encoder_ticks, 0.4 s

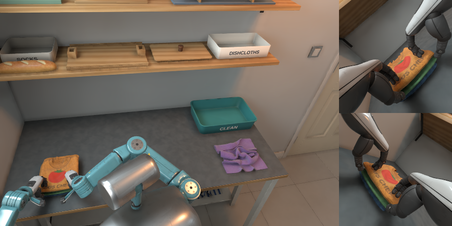R joints 128 -13 -93 93 55 -96 108, 538 151 868, 26 4 -96, 97 -4 26, 31, tips 15 24 124, 21 70 125, 4 70 125. L joints 107 77 -74 119 86 -49 14, 586 269 867, 20 -17 -96, -83 50 -26, 32, tips 15 -23 124, 21 -70 125, 4 -70 125. Torso joints 81. Base. Camera -271 249 1950, 59 -49 -64, -59 -81 7
3504,1899,994,3102,2674,952,3272,31,15,24,124,21,70,125,4,70,125,3266,2928,1206,3402,3022,1491,2209,32,15,-23,124,21,-70,125,4,-70,125,81,0,0,2048

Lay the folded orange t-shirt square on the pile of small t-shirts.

3532,1902,1030,3085,2703,940,3241,29,15,25,124,21,69,125,4,69,125,3300,2911,1235,3384,3059,1428,2203,30,15,-25,124,21,-69,125,4,-69,125,81,0,0,2048
